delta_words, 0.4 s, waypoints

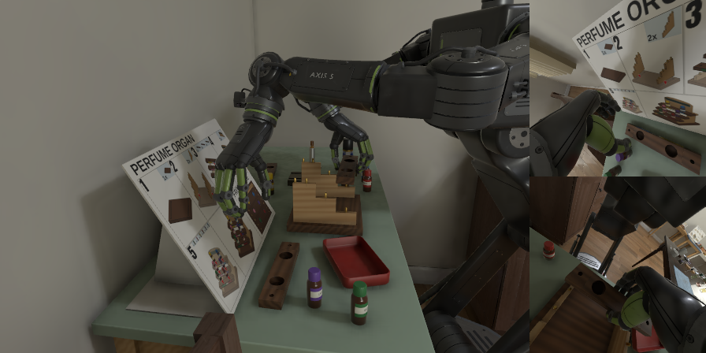R 201 266 860, -5 100 0, 97 5 -22, 35, tips 16 21 125, 21 72 125, 4 71 125, -12 70 122, -28 69 109. L -38 238 584, 22 97 -4, 81 -16 57, 56, tips 15 -12 125, 21 -82 125, 4 -83 125, -12 -83 122, -27 -81 111. Base. Camera 1185, -1 31 95, 100 4 0

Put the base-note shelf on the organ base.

R down 46 near 3 tipaway 1 ccw 5 tipright 3 close 14t500514497i500492499m500496499r500497500l500500500 L right 0 open 1t500500500i500500500m500501500r500500500l499496499 B500500500
